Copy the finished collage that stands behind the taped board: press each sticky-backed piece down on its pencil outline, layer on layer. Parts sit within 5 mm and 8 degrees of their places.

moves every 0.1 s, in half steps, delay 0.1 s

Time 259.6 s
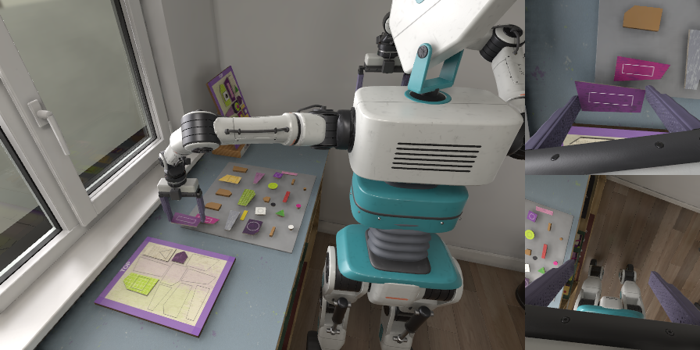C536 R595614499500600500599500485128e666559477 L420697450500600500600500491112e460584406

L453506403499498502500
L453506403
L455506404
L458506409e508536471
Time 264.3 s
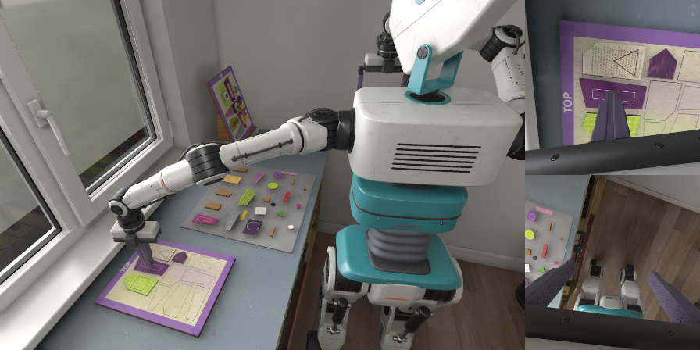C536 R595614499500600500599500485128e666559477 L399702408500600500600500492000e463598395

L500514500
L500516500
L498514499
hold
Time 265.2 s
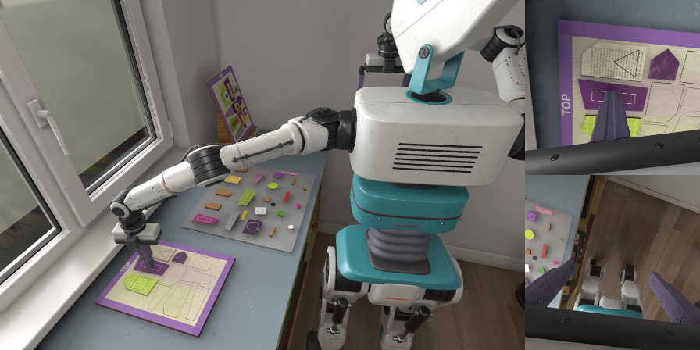C536 R596614499500600500599500485128e666559477 L399704408500600500600500492000e463600396

L499474502500500500540
L508464515500502500540
L520468533500508500540
L530480561500512500540
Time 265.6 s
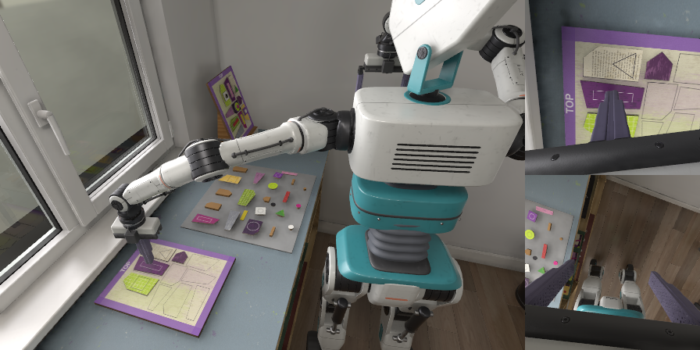C536 R595614499500600500599500485128e666559477 L400699411500600500600500491000e463595395

L540490583500514500540
L548492593500516500540e496472513
L549494596500518500540
L549496596501518498540
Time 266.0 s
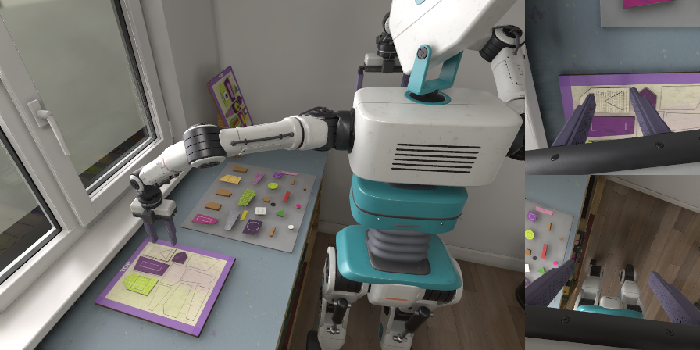C536 R595614499500600500599500485128e666559477 L409696429500600500598500479070e463587397

L549498596501516498523
L547498597502516501500
L547498595502518501500e488502534
L547498595501518498500e486510540
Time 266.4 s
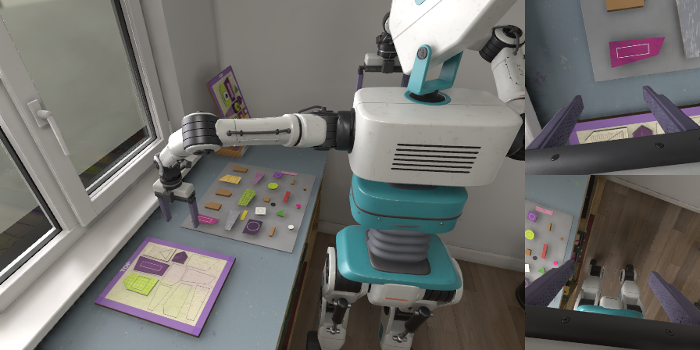C536 R595614499500600500599500485128e666559477 L420695450499600500594500466103e461583404

L549500598501516498500e487510546
L549502596500516500500e488514549
L549502596500518500500
L547502595500518500500
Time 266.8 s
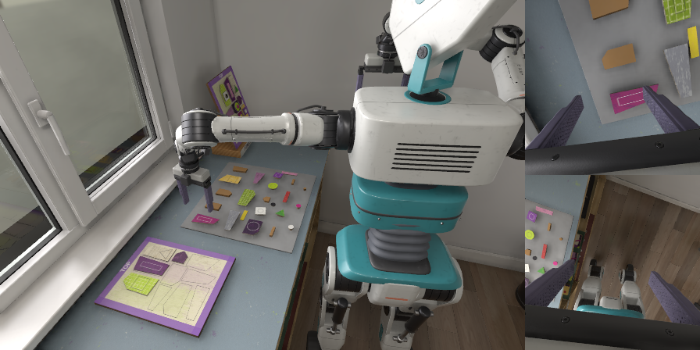C536 R595614499500600500599500485128e666559477 L431695472500600500589500454103e458585414

L547504595500516500500
L547504595502516501500
L547504595502518501500
L547506595500518500500
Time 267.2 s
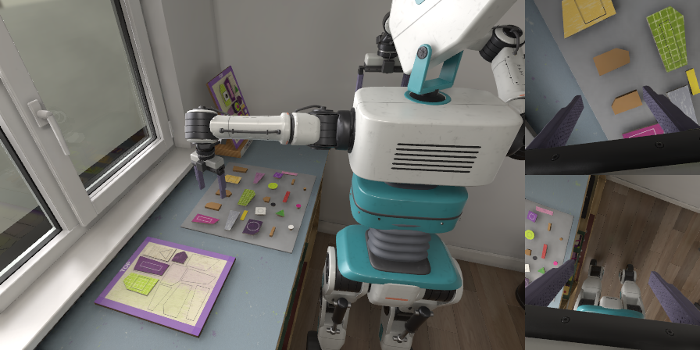C536 R595614499500600500599500485128e666559477 L442696493500600500582500443103e456590428

L547508595501516498500
L546506591500516500500
L542506583500514500500
L533504566502512501500
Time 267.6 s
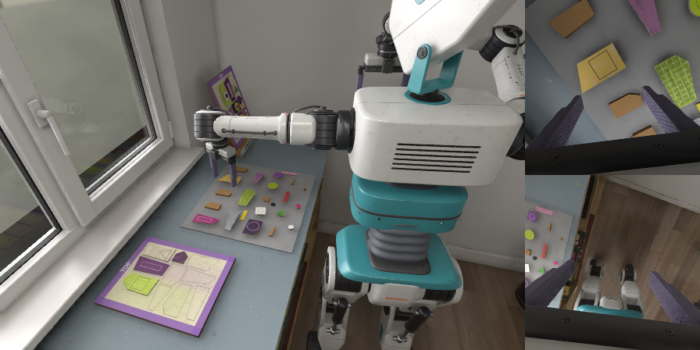C536 R595614499500600500599500485128e666559477 L453698514500600499574499433103e458598444

L521502544502508501500
L510500522
hold
hold
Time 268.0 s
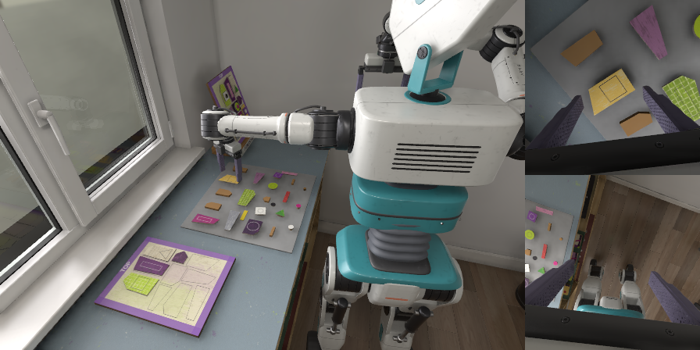C536 R595614499500600500599500485128e666559477 L457698522500600500571500429103e461602453

hold
hold
hold
L499502498
hold
